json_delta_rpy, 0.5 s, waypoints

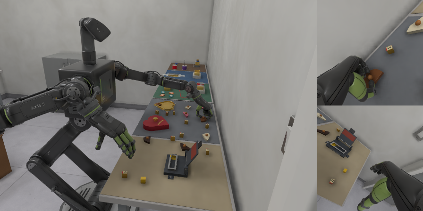R 289 -422 202, 0 -1 -100, 100 -1 0, 96, tips 15 -12 123, 21 106 124, 4 106 125, -13 107 122, -28 104 102. L 623 287 9, 1 -1 -100, -97 25 -1, 12, tips 17 -28 106, 17 -66 108, 7 -44 74, -10 -40 66, -22 -39 60. Base. Camera 513 -1000 611, -13 92 -38, 99 15 3

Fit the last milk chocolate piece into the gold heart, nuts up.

{"right": {"position": {"x": -0.1, "y": 0.0, "z": 0.0}, "thumb": {"thumb_x": 0.0, "thumb_y": 0.1, "thumb_z": 0.0}}, "left": {"position": {"x": -0.9, "y": 2.0, "z": -0.1}, "thumb": {"thumb_x": 0.1, "thumb_y": -0.3, "thumb_z": -0.1}, "index": {"index_x": -0.1, "index_y": -0.2, "index_z": -0.1}, "middle": {"middle_x": 0.0, "middle_y": 0.1, "middle_z": -0.5}, "ring": {"ring_x": 0.0, "ring_y": 0.1, "ring_z": 0.0}, "little": {"little_x": 0.2, "little_y": 0.0, "little_z": 0.1}}, "base": {"forward": -0.2, "left": 0.2, "turn_left": 0.0}}
